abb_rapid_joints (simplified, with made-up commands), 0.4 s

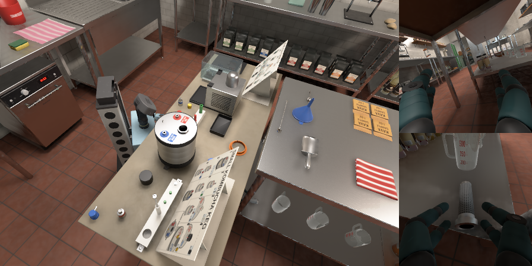R joints 37 51 -24 72 28 -47 124, 668 -540 291, 75 -34 -57, -41 -91 0, 57, tips 19 -36 131, 19 36 131, -19 36 131, -19 -36 131. L joints -13 35 -12 123 -136 -6 -124, 517 169 380, 87 -43 25, -33 -88 -35, 112, tips 19 66 131, 19 -66 131, -19 -66 131, -19 66 131. Torso joints 42. Base. Camera 133 -970 1682, 20 60 -78, 97 -24 7
T_ROB_R: MoveAbsJ [36.7,50.9,-23.9,71.6,27.5,-47.5,123.8], v10, fine, tool0;
T_ROB_R: g_MoveTo 56.6;
T_ROB_R: Set_thumb [18.6,-36.5,130.9];
T_ROB_R: Set_index [18.6,36.3,131.1];
T_ROB_R: Set_middle [-18.6,36.2,130.9];
T_ROB_R: Set_ring [-18.6,-36.1,130.6];
T_ROB_L: MoveAbsJ [-12.6,35.4,-11.9,122.8,-136.5,-5.9,-124.0], v10, fine, tool0;
T_ROB_L: g_MoveTo 111.7;
T_ROB_L: Set_thumb [18.6,66.0,131.1];
T_ROB_L: Set_index [18.6,-66.0,131.1];
T_ROB_L: Set_middle [-18.6,-66.0,131.1];
T_ROB_L: Set_ring [-18.6,66.0,131.1];
Set_torso [41.6];
Set_base [0.0,0.0,0.0];

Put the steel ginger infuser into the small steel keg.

T_ROB_R: MoveAbsJ [36.6,50.9,-23.9,71.6,27.5,-47.5,123.9], v10, fine, tool0;
T_ROB_R: g_MoveTo 28.6;
T_ROB_R: Set_thumb [18.6,-27.9,131.0];
T_ROB_R: Set_index [18.6,28.1,131.2];
T_ROB_R: Set_middle [-18.6,28.0,131.0];
T_ROB_R: Set_ring [-18.6,-27.8,130.7];
T_ROB_L: Set_thumb [18.6,66.1,131.0];
T_ROB_L: Set_index [18.6,-66.2,131.0];
T_ROB_L: Set_middle [-18.6,-66.2,131.0];
T_ROB_L: Set_ring [-18.6,66.2,131.0];
Set_base [0.2,0.0,0.0];
